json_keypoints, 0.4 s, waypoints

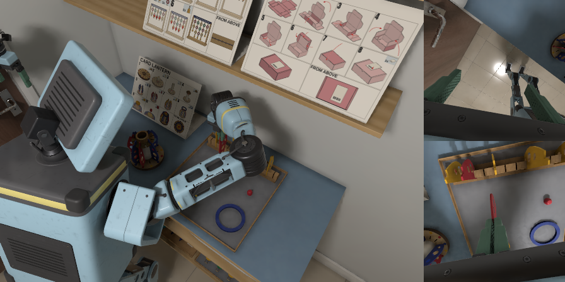R 516 -366 218, 1 -1 -100, -30 -95 0, 3. L 376 414 463, 0 1 -100, 0 -100 -1, 110. Base. Camera -287 -538 1157, 63 17 -76, 26 -97 0
{"right": {"points": [515.0, -365.3, 337.5, 519.2, -355.2, 217.5, 512.4, -376.7, 217.6]}, "left": {"points": [376.5, 412.4, 583.1, 376.4, 348.7, 462.4, 376.1, 478.7, 463.8]}, "base": [0.0, 0.0, 0.000]}

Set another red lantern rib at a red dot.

{"right": {"points": [557.3, -225.4, 337.7, 559.4, -215.0, 217.8, 556.7, -234.8, 217.7]}, "left": {"points": [377.0, 412.9, 582.8, 377.0, 349.1, 462.1, 376.6, 479.1, 463.5]}}
